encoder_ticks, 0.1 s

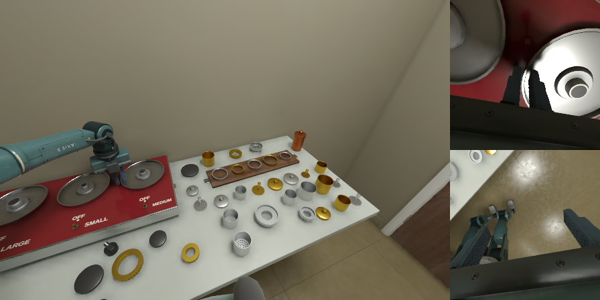R joints 131 77 -101 106 -72 115 -148, 358 -401 384, 0 0 -100, 0 -100 0, 110. L joints 77 54 -91 64 -94 76 50, 535 446 80, 1 4 -100, 63 -77 -2, 13. Torso joints 480. Base. Camera 116 9 571, 79 8 -60, 11 -99 0
3539,2926,897,3254,1225,3356,364,110,2922,2663,1016,2772,977,2915,2613,13,480,0,0,2048

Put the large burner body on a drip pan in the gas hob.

3539,2927,897,3255,1224,3356,364,110,2939,2671,1019,2788,976,2935,2620,13,480,0,0,2048
